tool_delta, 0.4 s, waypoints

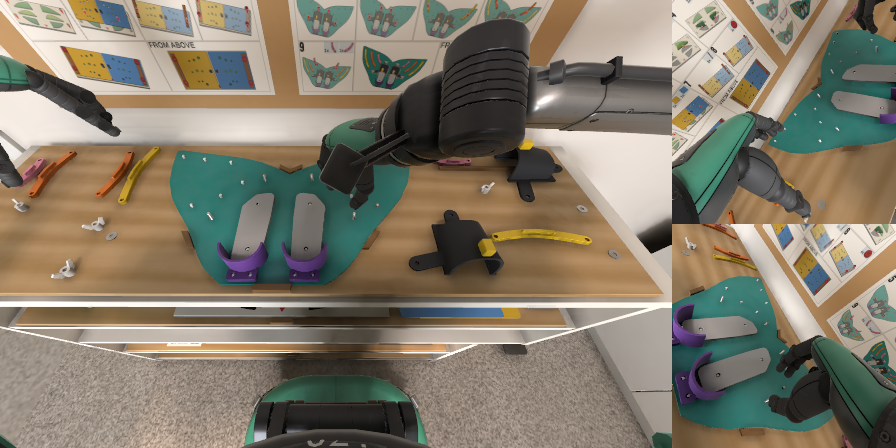R 13 270 252, -5 100 7, -60 -9 80, 32, tips 15 23 125, 23 70 126, 6 70 125, -10 40 66, -21 39 59. L -348 202 259, 0 100 0, -53 0 -85, 96, tips 15 12 123, 21 -106 124, 4 -106 125, -13 -107 122, -28 -104 102. Base. Head 0 43. Camera 393, 0 82 58, 100 0 0

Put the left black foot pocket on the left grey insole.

R422429495502504449500t500500500m500500500r500500500l500500500 L500500500500500500500 E500499
